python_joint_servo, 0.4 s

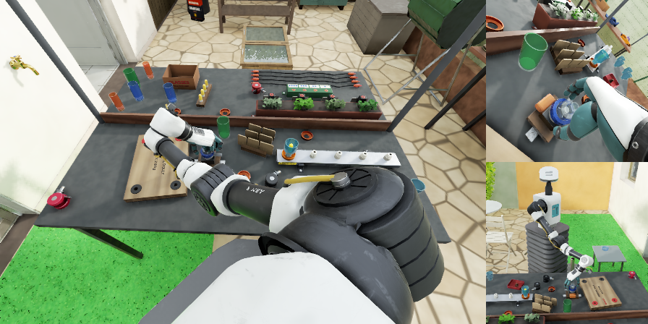R joints 42 -3 44 -36 -102 115, 529 -303 888, 0 0 -100, -42 -91 0, 67, tips 15 6 124, 24 88 126, 6 87 126, -10 40 66, -22 39 59. Torso joints 437. Base. Head -43 54. Camera 47 -53 1530, 43 -40 -81, -68 -73 0
arm.servo_j([0.734, -0.057, 0.761, -0.623, -1.786, 2.008])
arm.gripper.move(0.067)
arm.move_thumb(0.015, 0.006, 0.124)
arm.move_index(0.024, 0.088, 0.126)
arm.move_middle(0.006, 0.087, 0.126)
arm.move_ring(-0.010, 0.040, 0.066)
arm.move_little(-0.022, 0.039, 0.059)
torso.move(0.437)
base.move(0.000, 0.000, 0.000)
head.move(-0.750, 0.943)

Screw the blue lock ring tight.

arm.servo_j([0.630, -0.079, 1.098, -0.731, -1.841, 1.727])
arm.move_thumb(0.015, 0.005, 0.124)
arm.move_middle(0.006, 0.088, 0.126)
arm.move_little(-0.021, 0.039, 0.059)
base.move(0.000, 0.000, 0.001)
